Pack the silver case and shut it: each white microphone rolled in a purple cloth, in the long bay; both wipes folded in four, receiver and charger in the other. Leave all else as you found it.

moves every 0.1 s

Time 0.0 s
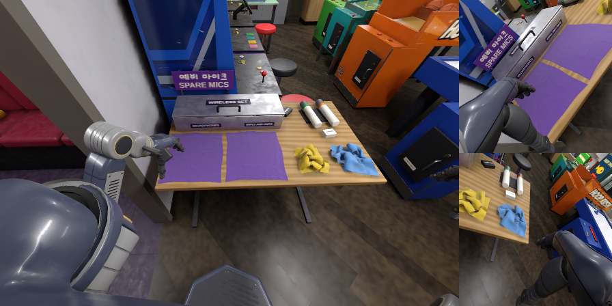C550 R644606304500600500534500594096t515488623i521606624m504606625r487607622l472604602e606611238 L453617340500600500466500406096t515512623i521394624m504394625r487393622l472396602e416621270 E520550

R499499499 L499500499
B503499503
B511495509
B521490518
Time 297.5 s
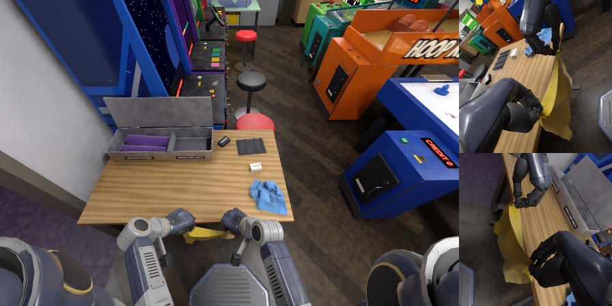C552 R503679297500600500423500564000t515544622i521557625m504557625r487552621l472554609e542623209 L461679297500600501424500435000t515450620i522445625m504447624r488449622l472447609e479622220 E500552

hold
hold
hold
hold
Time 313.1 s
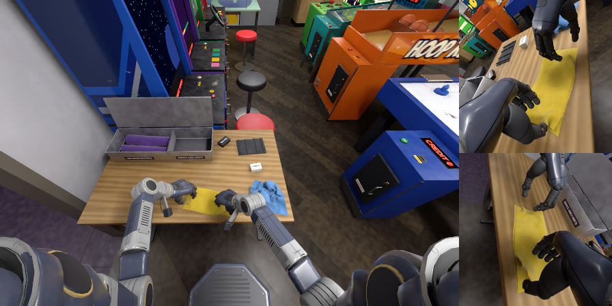C552 R497693323500600500421500562050t515514624i521579625m504579625r487579622l473582609e558633243 L453689333499600501420500440036t515479624i521428626m504428625r487427621l472425609e444633245 E500552

R501500502500489500500 L487489499500497500500
R501499502500489500500 L485490498500497500500
R501499503500489500500 L482490498500497500500
R501499504500489500500 L479491498500497500500
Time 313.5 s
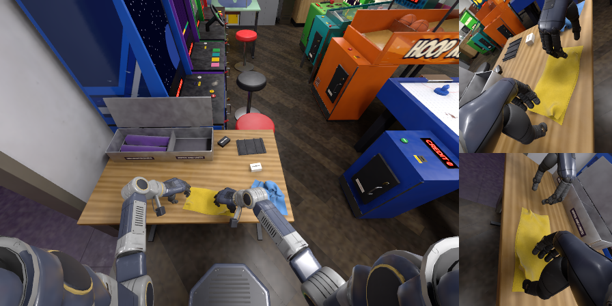C552 R497693325500600500412500548050t515514624i521579625m504579625r487579622l473582609e560632249 L446685333500600501423500437036t515479624i521428626m504428625r487427621l472425609e444633245 E500552

R501500504499489499500 L476492498500497500500
R501499505500489500500 L473493498500497500500e490500503
R502499506500489500500 L471494497500497500500e488499503
R502500506500489500500 L469495497499496500500
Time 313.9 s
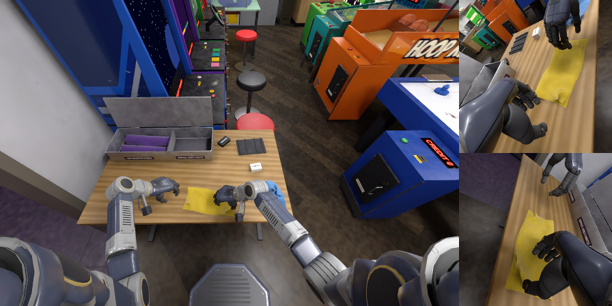C552 R497693327501600500405501532050t515514624i521579625m504579625r487579622l473582609e562631257 L434682332500600501426500433036t515479624i521428626m504428625r487427621l472425609e440632246 E500552

R502500506500489500500 L468496497499497500500
R502500506500490500500 L468497497500497500500
R502499506500491500500e506494520 L471498497500497500500
R501499504500494500500 L478498498
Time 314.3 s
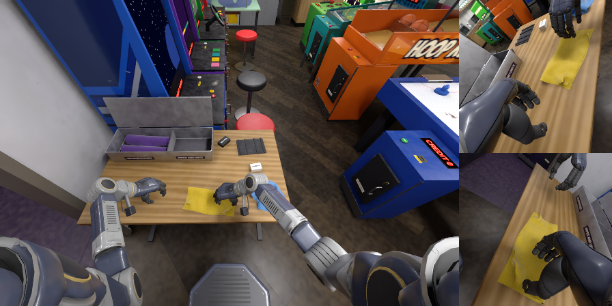C552 R498693330501600500401501517050t515514624i521579625m504579625r487579622l473582609e565629265 L421681331500600500429500429036t515479624i521428626m504428625r487427621l472425609e435631248 E500552

R502499503500496500500 L485498498500499500500
L493499498
hold
hold
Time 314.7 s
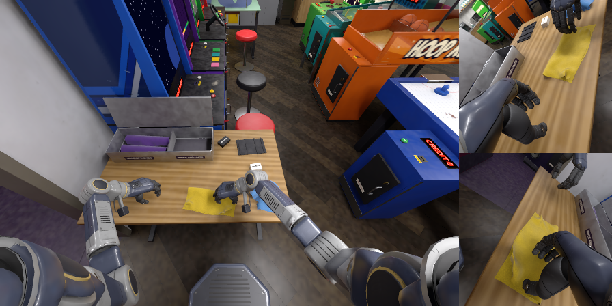C552 R498693331501600500401501513050t515514624i521579625m504579625r487579622l473582609e565628268 L417681331500600500430500429036t515479624i521428626m504428625r487427621l472425609e433631249 E500552

hold
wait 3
L500498499
R500499499e501506502 Le499506500
Re502511501 Le498511500
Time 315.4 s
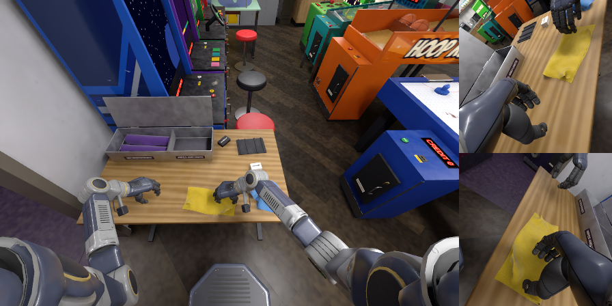C552 R498692331501600500401501514050t515514624i521579625m504579625r487579622l473582609e565627268 L417679331500600500430500429036t515479624i521428626m504428625r487427621l472425609e433630249 E500552

R501498499e502513500 Le498513500
R501498499e501514500 Le498514501
Re501516501 Le497516501
Re501518502 Le496518501
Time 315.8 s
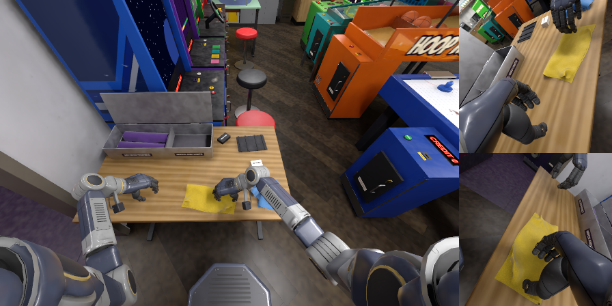C552 R498686331501600500401501513050t515514624i521579625m504579625r487579622l473582609e566628267 L417673331500600500430500429036t515479624i521428626m504428625r487427621l472425609e433631249 E500552

Re502519503 Le496519502
Re502519503 Le496519503
Re501519504 Le495519503
Re501519504 Le494519503
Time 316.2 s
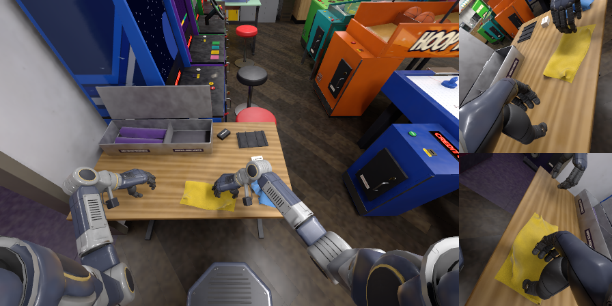C552 R498676331501600500401501514050t515514624i521579625m504579625r487579622l473582609e567627268 L417663331500600500430500429036t515479624i521428626m504428625r487427621l472425609e431629250 E500552

Re502519505 Le493519503
Re502518506 Le493518503
Re501516506 Le494516503
R501500499e501513505 Le494513503
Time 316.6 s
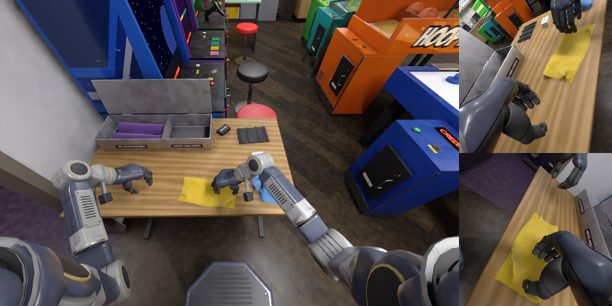C552 R498667331501600500401501513050t515514624i521579625m504579625r487579622l473582609e568626269 L416654331500600500430500429036t515479624i521428626m504428625r487427621l472425609e428629251 E500552

Re501511505 L501500499e495511503
Re501509505 Le496509502
hold
R500500499
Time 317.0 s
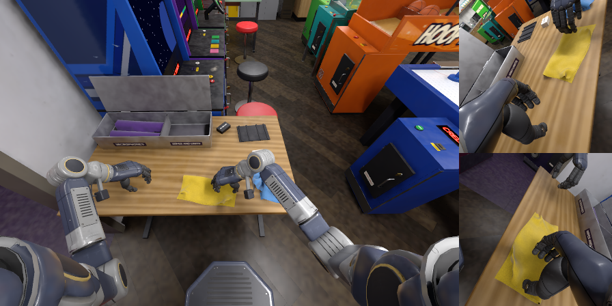C552 R498664331501600500401501513050t515514624i521579625m504579625r487579622l473582609e568627270 L417651331500600500430500429036t515479624i521428626m504428625r487427621l472425609e427629252 E500552

L501500499
hold
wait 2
R499501498500501500500t500508500i500493500m500493500r500492500l500493500
R496502495500502500500t500512500i500488500m500488500r500489500l500489500
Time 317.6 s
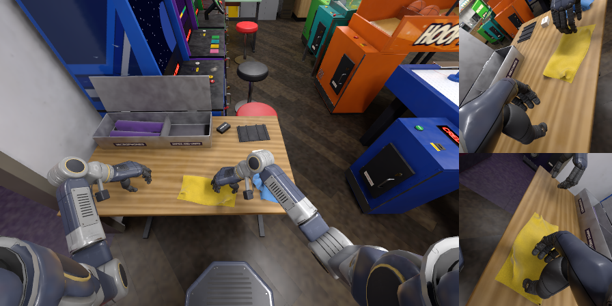C552 R498664331502600500401502515042t515518624i521575625m504576625r487575622l472578609e568627270 L417651331500600500430500429036t515479624i521428626m504428625r487427621l472425609e427629252 E500552

R493503492500504501500t500503500i500499500m501500500r500495500l500495500
R491504491500506501500t501510498i500496499m500498499r500496500l500495500
R490505490500506500500t500503500i500496500m500496500r500497500l500497500
R490504490500506500500i500496500m500496500
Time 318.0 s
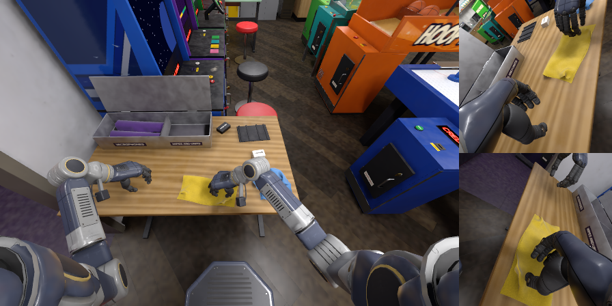C552 R493666327501600499403501523028t515527624i521569625m504570625r487569622l472571609e566629266 L417651331500600500430500429036t515479624i521428626m504428625r487427621l472425609e427629252 E500552

R491504491500506501500i500497501m500496501
R493503493501505501500t501507499i500497500m500499500
R495503494501504501500t500501500i500499500m500498500
R497502496t500499500
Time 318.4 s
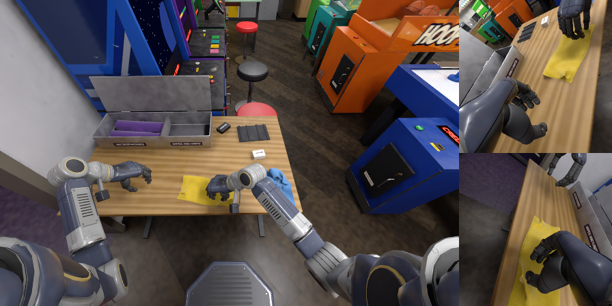C552 R490668325500600500404500530023t515529624i521567625m504568625r487568622l472570609e564630261 L417651331500600500430500429036t515479624i521428626m504428625r487427621l472425609e427629252 E500552

R499501497500501500500
hold
hold
R504499498
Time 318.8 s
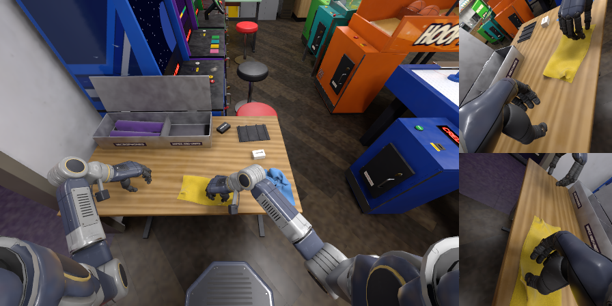C552 R490668324500600500405500530026t515526624i521567625m504567625r487568622l472570609e564630261 L417651331500600500430500429036t515479624i521428626m504428625r487427621l472425609e427629252 E500552

R508499497
R512500496
R513500496
R511501497
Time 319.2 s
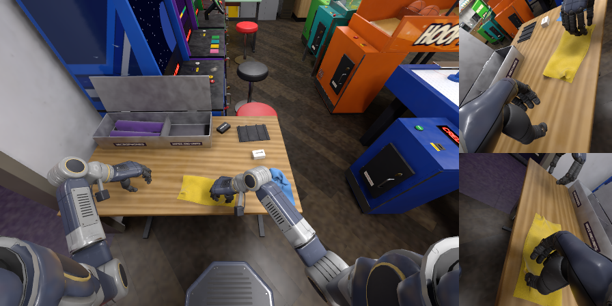C552 R495668323500600500405500530026t515526624i521567625m504567625r487568622l472570609e564631257 L417651331500600500430500429036t515479624i521428626m504428625r487427621l472425609e427629252 E500552

R508502497
R506503498
R503504499
R500506500
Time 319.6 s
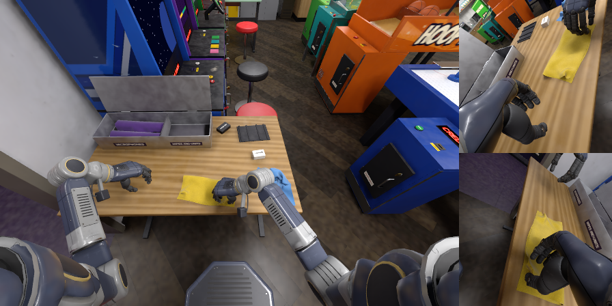C552 R496670323500600500405500530026t515526624i521567625m504567625r487568622l472570609e563632254 L417651331500600500430500429036t515479624i521428626m504428625r487427621l472425609e427629252 E500552

R497507501
R494505503
R491502505
R491501505
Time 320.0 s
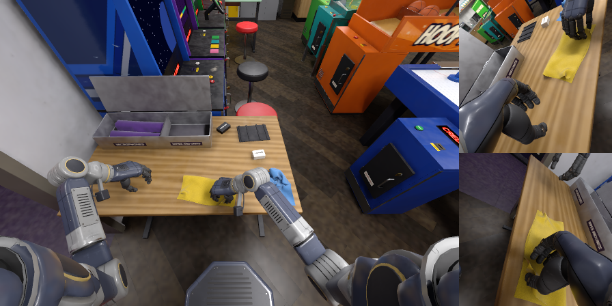C552 R493672325500600500405500530026t515526624i521567625m504567625r487568622l472570609e564631257 L417651331500600500430500429036t515479624i521428626m504428625r487427621l472425609e427629252 E500552

R493501504
R496503502
R499504500
R501505499
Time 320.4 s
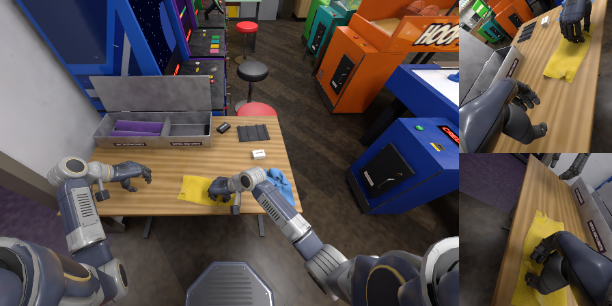C552 R492673326500600500405500530026t515526624i521567625m504567625r487568622l472570609e564630260 L417651331500600500430500429036t515479624i521428626m504428625r487427621l472425609e427629252 E500552

R501505499
hold
hold
hold
R502504498t500490501i501510500m500510500r500509500l500509500
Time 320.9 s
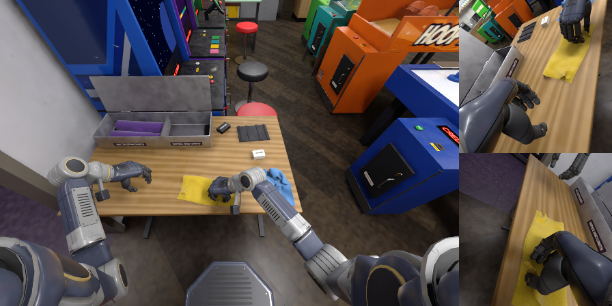C552 R491673326500600500405500530026t515526624i521567625m504567625r487568622l472571609e564630261 L417651331500600500430500429036t515479624i521428626m504428625r487427621l472425609e427629252 E500552

R503504497t500479500i501521500m500518500r501512500l501514500
R504504497t500476500i501523499m500520499r501512500
R505504496t500478499i500520499m500517499r500510500
R505504496t500483499i500512499l500504500
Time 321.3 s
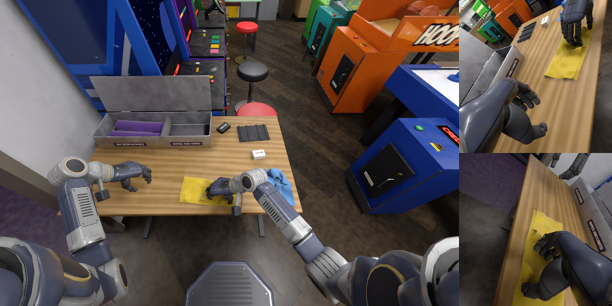C552 R493674325500600500405500530068t515507624i521591624m504589624r488583622l473584610e564631259 L417651331500600500430500429036t515479624i521428626m504428625r487427621l472425609e427629252 E500552

R505503496t500488499
R505503496t501506501i500495501m500500501r500499500l499499500
R505503497t501520500i499486501m500494501
R505503497t502530497i499481500m500491500
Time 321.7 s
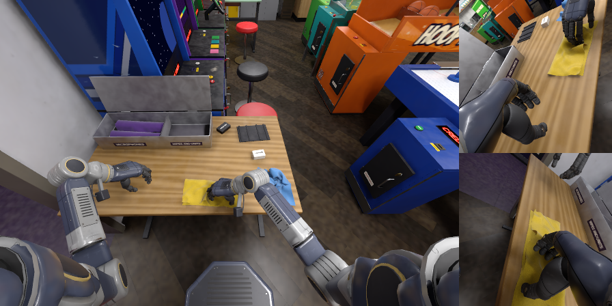C552 R494673325500600500405500530065t514509624i521589625m504589625r487584622l472584610e564631257 L417651331500600500430500429036t515479624i521428626m504428625r487427621l472425609e427629252 E500552

R504503496t502527496i499484500m500492500
R504504496t502518496i500487499m500491500r500494500l500495500
R504503497t500504499m500492500r500490500l500491500
R504503497t499497501r500490500l500491500
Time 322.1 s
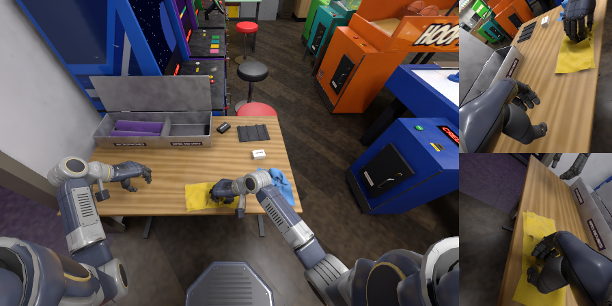C552 R495674324499600500405499530025t516535621i521573624m504576624r488576622l472577610e563632255 L417651331500600500430500429036t515479624i521428626m504428625r487427621l472425609e427629252 E500552

Rt499494502r500492499l500493500
R502503498t499494502i500498500m500498500l500495500
Rt500494502i500499501m500499501r500497500
Ri500500501
Rt500494502
Rm500499500r500498500l501499500
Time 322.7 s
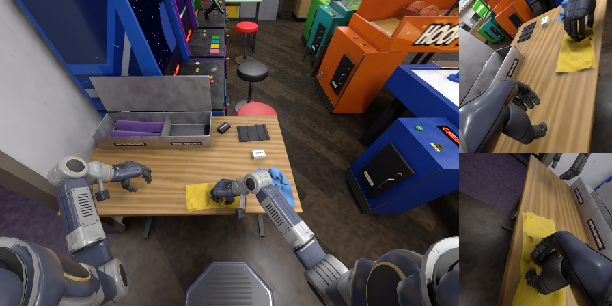C552 R495673324499600500405499530029t516529623i520571625m504574625r488569622l472571610e563632255 L417651331500600500430500429036t515479624i521428626m504428625r487427621l472425609e427629252 E500552

R502503498
R502500498l500498500
R502496498
R501491499
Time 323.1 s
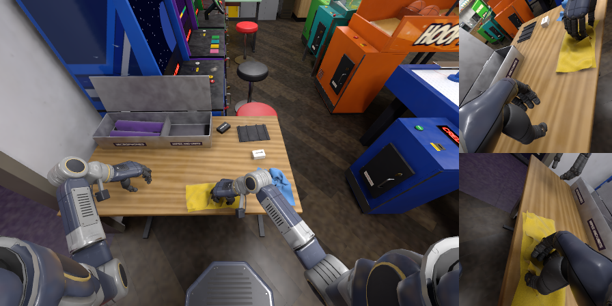C552 R495672323500600500405500530032t515526624i521572625m504573625r488567622l472569610e563632255 L417651331500600500430500429036t515479624i521428626m504428625r487427621l472425609e427629252 E500552

R501487499t500495500m500499500r500502500l500503500
R502487499500498500500t500488500i500508500m500507500r500510500l500514500
R503488501500497500500t500485500i500513500m500511500r500517500l500516500
R504488502500497500500l501512499
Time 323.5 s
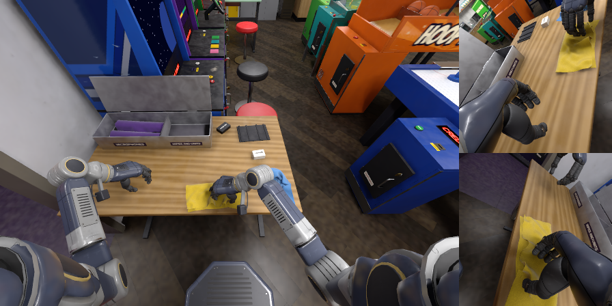C552 R496667324500600500404500527053t515513624i521581625m504581625r488580622l472584610e564631257 L417651331500600500430500429036t515479624i521428626m504428625r487427621l472425609e427629252 E500552

R506488504500497500500l501505499
R508489505500497500500
R509490506500497500500l500501500
R509492506500497500500
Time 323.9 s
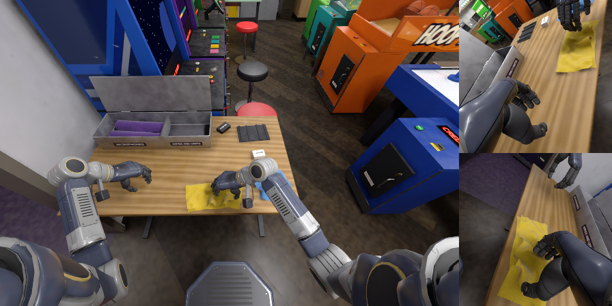C552 R499662326500600500403500523060t515510624i521585625m504584625r488585622l473587609e566630261 L417651331500600500430500429036t515479624i521428626m504428625r487427621l472425609e427629252 E500552

R509493506500497500500
R506495504
R505497503500499500500
hold
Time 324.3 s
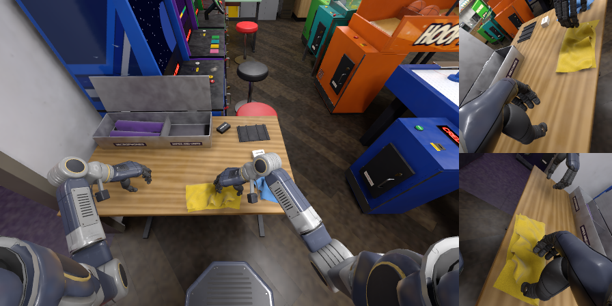C552 R502661328500600500402500520060t515509624i521585625m504584625r488585622l473587609e567629263 L417651331500600500430500429036t515479624i521428626m504428625r487427621l472425609e427629252 E500552

hold
R503500495500502500500t500502500i500498500m500499500r500498500l500498500e502503497 L512500496
R507500492500505499500t500506500i500490500m500495500r500495500l500490500e500506489 L525500492500500501500
R511500489500507499500i500495500l500495500 L537500487
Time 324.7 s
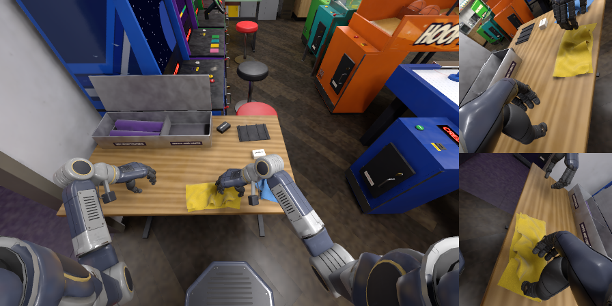C552 R504660326501600500403501525052t515513624i521579625m504581625r488581622l473580609e567630261 L424651329499600500430500429036t515479624i521428626m504428625r487427621l472425609e430630250 E500552

R512499487500510499500t500505500i500495500m500495500r500495500l500496500 L545501485499500501500
R512500486499511499500t500504500i500497500m500495500r500495500l500497500 L546504485
R511501487499510499500t500504500m500495500r500495500l500497500 L543505486
R510502489500510499500t500501500i500499500m500499500r500497500 L538506487499500501500
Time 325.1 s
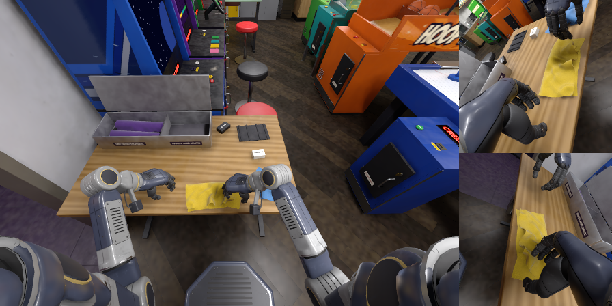C552 R508660321501600499408502540042t516518624i520575625m504575625r488575622l473577609e562632249 L442653323499600499430498429036t515479624i521428626m504428625r487427621l472425609e444633244 E500552

R509503490500511499500t500510499i500495500m500498500 L534507489
R508504491499511499500t500502500i500498500m500499500 L530509490
R507504492499510499500t500510498i500494499m500496499 L526510491500500501500
R506504493500510499500t499496500i501502500m500500501 L522511492499500501500
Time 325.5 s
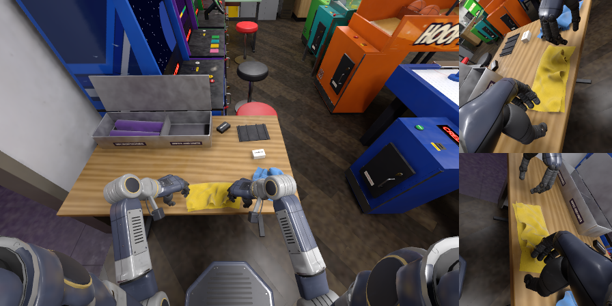C552 R512662318502600497416503554032t516525623i520571625m504573625r488575622l473577609e554633238 L455657319497600498430496429036t515479624i521428626m504428625r487427621l472425609e455632237 E500552

R505505494500511499500m500501500 L518511494
R503506496500511499500t500494501 L512513496
R502506497500510498500t500498501i500501500 L508514497500500501500
R502507497500508499500 L504516498499500501500
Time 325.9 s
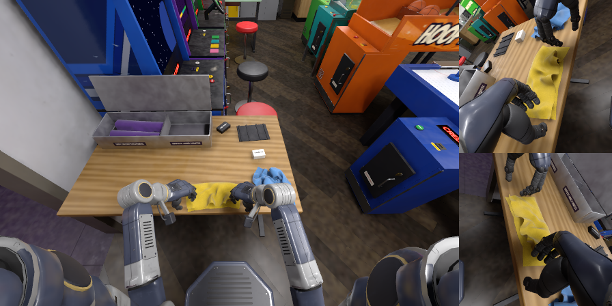C552 R513665316504600497426505567040t515519624i521574625m504574625r488575622l473577609e548631231 L460663318496600497430495429036t515479624i521428626m504428625r487427621l472425609e461631233 E500552

R501508498500506499500 L502516498
R500509499 L500515499
R499509499500501500500 L500512499
R500506499 L500507499
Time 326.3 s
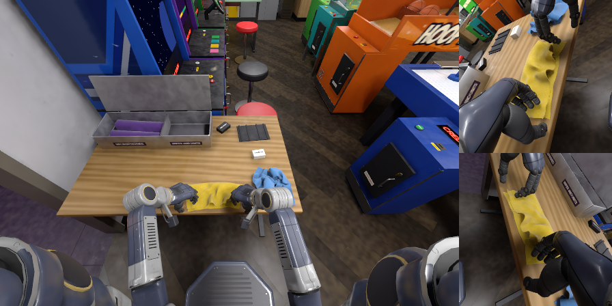C552 R513669316504600496429505570040t515519625i521574625m504574625r488575622l473577609e546631228 L460669317496600496430494429036t515479624i521428626m504428625r487427621l472425609e462630232 E500552

hold
hold
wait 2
R500502499 L500501499e504499501
R500504499 L500503500
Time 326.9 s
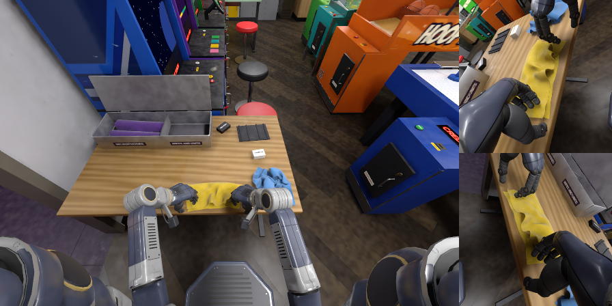C552 R513669316504600496429505570040t515519625i521574625m504574625r488575622l473577609e546631228 L460670317496600496430494429036t515479624i521428626m504428625r487427621l472425609e463630232 E500552

R501505499 L501505500
R501505499 L501505499
R500505499 L500504498
R500505499 L500504499
